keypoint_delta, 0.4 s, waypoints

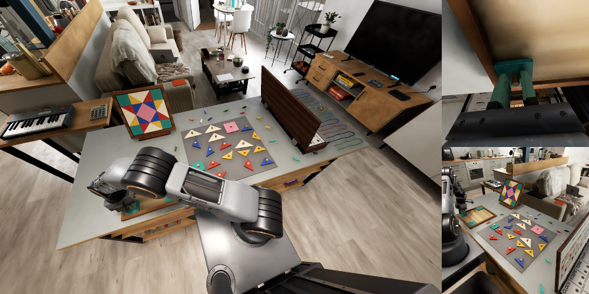R -413 700 174, 6 99 -16, 92 0 39, 22. Base. Camera 736, 0 81 59, 100 0 0

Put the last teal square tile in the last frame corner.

R530454520495501503503501507 B500500500
